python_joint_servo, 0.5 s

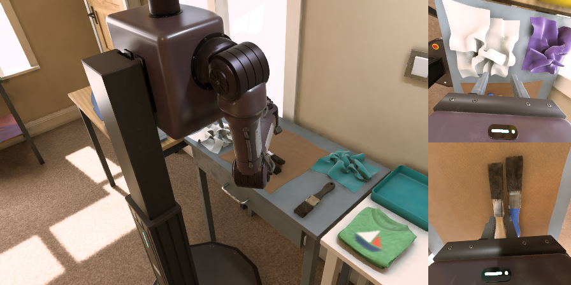R joints 4 0 -35 90 -28 -89 -26, 387 17 835, 6 0 -100, -100 0 -6, 20. L joints -23 -3 7 123 -42 -87 -56, 362 209 897, 21 0 -98, 98 -1 21, 50. Torso joints 847. Base. Camera -316 -679 1613, 45 67 -59, 78 -62 -10
right.servo_j([0.062, 0.009, -0.618, 1.572, -0.492, -1.562, -0.458])
right.gripper.move(0.020)
left.servo_j([-0.393, -0.050, 0.129, 2.141, -0.739, -1.520, -0.976])
left.gripper.move(0.050)
torso.move(0.847)
base.move(0.000, 0.000, 0.000)

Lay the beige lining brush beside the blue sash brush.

right.servo_j([0.073, -0.008, -0.606, 1.521, -0.492, -1.549, -0.469])
right.gripper.move(0.016)
